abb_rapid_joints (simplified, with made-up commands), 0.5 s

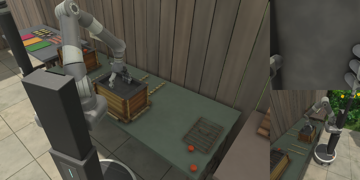R joints -42 35 -47 121 22 55 -26, 482 17 202, -11 1 -99, 95 -30 -11, 127, tips 0 -73 177, 30 78 178, 0 77 178, -30 73 177. Torso joints 827. Base. Camera -545 -602 1016, 72 35 -59, 41 -91 -4
MoveAbsJ [-41.9,35.3,-47.4,120.7,21.6,54.9,-26.1], v10, fine, tool0;
g_MoveTo 126.8;
Set_thumb [0.0,-72.8,177.2];
Set_index [30.3,77.8,178.0];
Set_middle [0.0,77.3,177.9];
Set_ring [-30.3,72.8,177.5];
Set_torso [827.3];
Set_base [0.0,0.0,0.0];

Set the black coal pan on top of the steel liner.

MoveAbsJ [-41.2,36.0,-47.2,119.6,21.2,56.1,-26.5], v10, fine, tool0;
g_MoveTo 79.1;
Set_thumb [0.0,-43.4,177.6];
Set_index [30.3,57.8,180.6];
Set_middle [0.0,57.3,180.4];
Set_ring [-30.3,52.0,179.4];
